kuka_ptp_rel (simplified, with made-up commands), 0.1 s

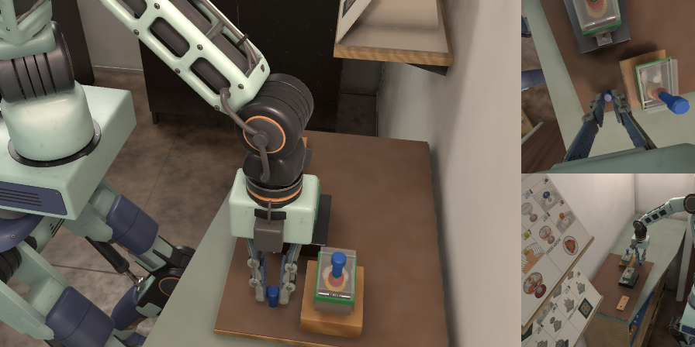R joints 55 28 36 109 -22 49 -101, 441 -200 55, 1 0 -100, 100 5 1, 18. Torso joints 278. Camera 520 -656 669, -15 73 -66, 98 21 0

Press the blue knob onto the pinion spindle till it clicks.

GRIP(9.0)
